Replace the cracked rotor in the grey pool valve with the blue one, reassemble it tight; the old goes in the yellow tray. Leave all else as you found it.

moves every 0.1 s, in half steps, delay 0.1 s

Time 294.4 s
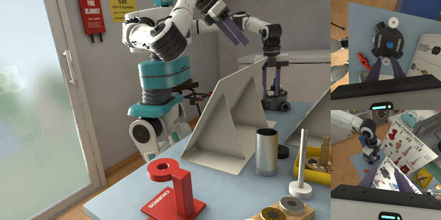C518 R572512470563578505509500400064e502501409 L612573498500600500595500468037e603491571

hold
hold
hold
hold
L500500500500522500500
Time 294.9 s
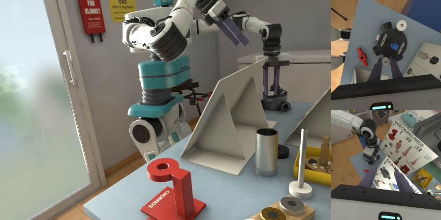C518 R572512470563578505509500400064e502501409 L612573498500600500598500482027e603491571

L500500500500548500500
L500500500500574500500
L500500500500594500500
L500500500500602500500
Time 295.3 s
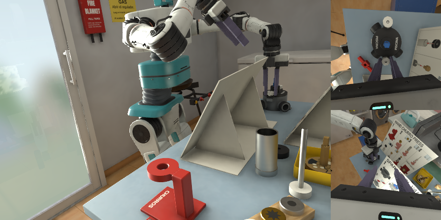C518 R572512470563578506509500400064e502501409 L612573498500600500581500442027e603491571

L500500500500602500500
L500500500500604500500
L500500500500604500500
L500500500500604500500
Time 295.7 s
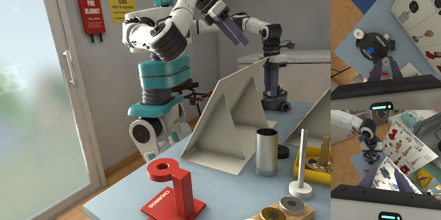C518 R572512470563578506509500400064e502501409 L612573498500600500515500401027e603492572

L500500500500604500500
L500500500500604500500
L500500500500604500500
L500500500500604500500
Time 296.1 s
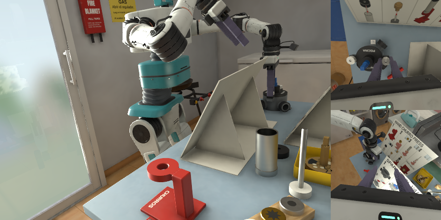C518 R572512470563578505509500400064e502501409 L612573498500600500440500420027e603493572

L500500500500604500500e500494498
L500500500502604500500
L500500500502604500500
L500500502500604500500
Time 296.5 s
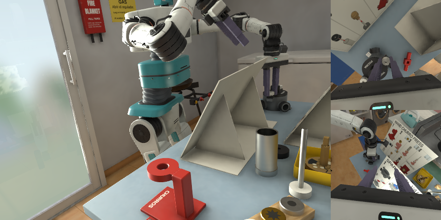C518 R572512470563578505509500400064e502500409 L612573498500600500403500478027e603492571

L500500502500604500500
L500500502500604500500
L500500500500602500500
L500500500500602500500
